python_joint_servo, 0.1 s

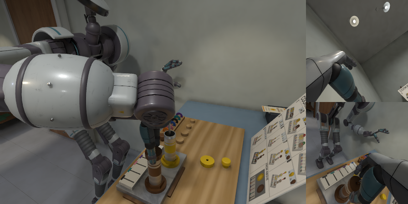R joints 127 62 -106 96 131 -80 -91, 644 -317 189, 1 0 -100, -46 89 0, 58, tips 21 18 153, 34 97 155, 10 97 155. L joints -9 13 17 141 12 21 5, 477 312 250, 100 -1 -2, -1 9 -100, 119, tips 21 14 152, 30 -130 154, 6 -130 154. Torso joints 425. Base. Camera 876 -690 543, -47 79 -40, 87 49 -5
right.servo_j([2.213, 1.083, -1.842, 1.673, 2.279, -1.388, -1.585])
right.gripper.move(0.058)
right.move_thumb(0.021, 0.018, 0.153)
right.move_index(0.034, 0.097, 0.155)
right.move_middle(0.010, 0.097, 0.155)
left.servo_j([-0.164, 0.231, 0.296, 2.456, 0.209, 0.371, 0.088])
left.gripper.move(0.119)
left.move_thumb(0.021, 0.014, 0.152)
left.move_index(0.030, -0.130, 0.154)
left.move_middle(0.006, -0.130, 0.154)
torso.move(0.425)
base.move(0.000, 0.000, 0.000)

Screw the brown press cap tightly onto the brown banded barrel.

right.servo_j([2.199, 0.960, -1.854, 1.593, 2.239, -1.649, -1.955])
right.move_thumb(0.021, 0.019, 0.153)
right.move_index(0.034, 0.096, 0.155)
left.servo_j([-0.171, 0.233, 0.291, 2.445, 0.210, 0.383, 0.085])
left.move_thumb(0.021, 0.013, 0.152)
torso.move(0.429)
